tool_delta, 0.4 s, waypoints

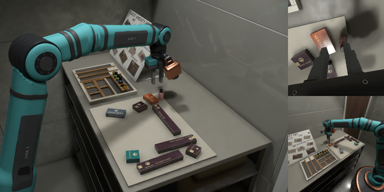R 63 641 1152, -1 100 0, 90 0 43, 28. Camera 744, 0 53 85, 100 -1 0

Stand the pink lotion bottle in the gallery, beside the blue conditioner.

R481514514499499509500
